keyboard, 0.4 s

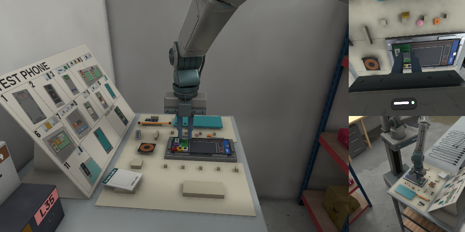R 27 346 592, 0 100 0, 100 0 -9, 16. Camera 390, 0 44 90, 100 1 0

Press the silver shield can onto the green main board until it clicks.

> f9 w2 x8
